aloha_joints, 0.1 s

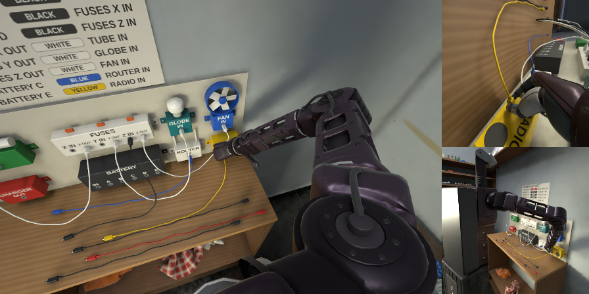R joints 71 64 -120 87 -20 -5 41, 497 -346 868, 55 -37 -75, 33 92 -21, 2, tips 13 29 104, 13 51 105, 5 37 56, -8 35 49, -19 35 44. Torso joints 782. Base. Head -37 50. Camera 112 -49 1499, 51 -38 -77, -60 -80 0
[1.232, 1.119, -2.099, 1.516, -0.355, -0.089, 0.709, 0.02, 0.013, 0.029, 0.104, 0.013, 0.051, 0.105, 0.005, 0.037, 0.056, -0.008, 0.035, 0.049, -0.019, 0.035, 0.044, 0.782, 0.000, 0.000, 0.000, -0.648, 0.880]

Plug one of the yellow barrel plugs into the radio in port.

[1.275, 1.132, -2.147, 1.561, -0.340, -0.116, 0.703, 0.17, 0.012, 0.020, 0.104, 0.012, 0.058, 0.105, 0.005, 0.037, 0.059, -0.009, 0.035, 0.052, -0.018, 0.033, 0.049, 0.783, 0.000, 0.000, 0.000, -0.648, 0.879]
